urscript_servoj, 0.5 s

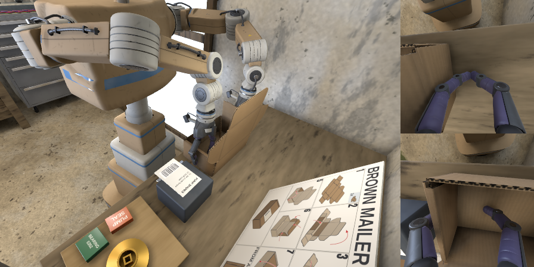R joints 105 -4 -118 81 -71 11 92, 423 -102 863, 9 -13 -99, 15 98 -11, 62, tips 0 -40 146, 0 39 146. L joints 98 6 -108 66 -71 17 51, 461 116 866, -2 -11 -99, 19 98 -11, 0, tips 0 13 146, 0 1 145. Torso joints 474. Base. Camera 622 -509 1357, -36 67 -65, 85 52 7
servoj([1.8247, -0.0631, -2.0525, 1.4070, -1.2326, 0.1963, 1.6054]) # right
rq_move(129) # right
set_thumb([0.000, -0.040, 0.146]) # right
set_index([0.000, 0.039, 0.146]) # right
servoj([1.7081, 0.1061, -1.8914, 1.1450, -1.2465, 0.2940, 0.8822]) # left
rq_move(255) # left
set_thumb([0.000, 0.013, 0.146]) # left
set_index([0.000, 0.001, 0.145]) # left
set_torso([0.474])
set_base([0.000, 0.000, 0.0000])

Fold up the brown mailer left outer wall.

servoj([1.8116, -0.0993, -2.0719, 1.3707, -1.2416, 0.2078, 1.5975]) # right
rq_move(160) # right
set_thumb([0.000, -0.028, 0.144]) # right
set_index([0.000, 0.046, 0.149]) # right
servoj([1.7442, -0.0204, -1.9897, 1.0928, -1.2602, 0.3212, 0.9357]) # left
set_thumb([0.000, 0.009, 0.144]) # left
set_index([0.000, -0.004, 0.145]) # left
set_torso([0.472])
set_base([0.000, 0.000, 0.0005])
